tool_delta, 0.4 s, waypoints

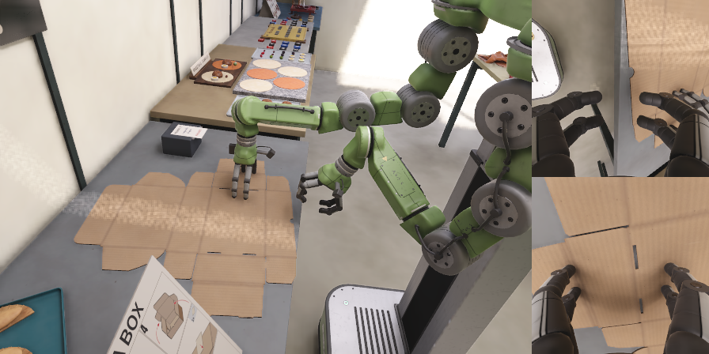R -25 681 920, -1 100 0, -15 0 -99, 125, tips 19 -71 146, 18 70 146, -18 71 147, -18 -70 147. L 175 647 784, -45 89 7, -88 -45 13, 46, tips 18 31 130, 18 -31 131, -18 -31 131, -18 31 131. Base. Camera 697, 4 58 81, 100 -7 0

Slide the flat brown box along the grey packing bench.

R530475503500501500498t499500500i500498501m500500500r500500500 L500500500500501499501t500501500i500499500m500499500r500500500 B500500500
